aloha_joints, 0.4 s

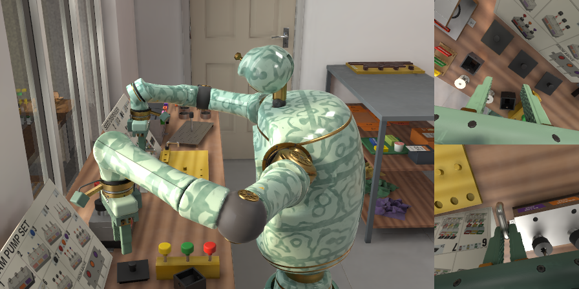R joints 97 42 -72 95 136 -132 -84, 539 -229 170, 2 0 -100, -7 100 -1, 10. L joints 130 71 -102 103 -124 128 16, 459 402 227, 0 0 -100, 50 -87 0, 47. Torso joints 252. Base. Camera 213 1276 807, 4 -93 -37, -100 -5 0
[2.262, 1.245, -1.777, 1.800, -2.157, 2.237, 0.288, 0.43, 1.699, 0.736, -1.260, 1.660, 2.368, -2.310, -1.460, 0.09, 0.252, 0.000, 0.000, 0.000]

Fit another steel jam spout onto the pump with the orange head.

[2.262, 1.245, -1.777, 1.801, -2.157, 2.237, 0.288, 0.43, 1.730, 0.488, -1.313, 1.540, 2.332, -2.260, -1.359, 0.00, 0.252, 0.000, 0.000, 0.000]
